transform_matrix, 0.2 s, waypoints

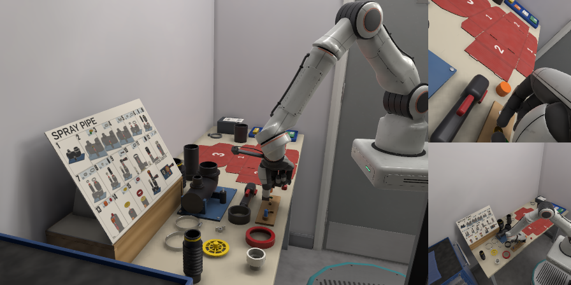R 510 124 37, 0 1 -100, -18 -98 -1, 1, tips 24 50 154, 26 82 157, 9 63 95, -14 59 85, -31 57 77. Base. Camera 573 1182 586, 11 -94 -32, -99 -12 1
matrix: 0.984 -0.176 -0.002 0.510 -0.176 -0.984 0.006 0.124 -0.003 -0.005 -1.000 0.037; gripper: 0.001; thumb: 0.024 0.050 0.154; index: 0.026 0.082 0.157; middle: 0.009 0.063 0.095; ring: -0.014 0.059 0.085; little: -0.031 0.057 0.077
base: 0.000 0.000 0.000

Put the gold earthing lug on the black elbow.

matrix: 0.984 -0.177 -0.002 0.524 -0.177 -0.984 0.005 0.124 -0.003 -0.004 -1.000 0.061; gripper: 0.000; thumb: 0.025 0.052 0.153; index: 0.026 0.079 0.155; middle: 0.009 0.063 0.096; little: -0.030 0.057 0.078
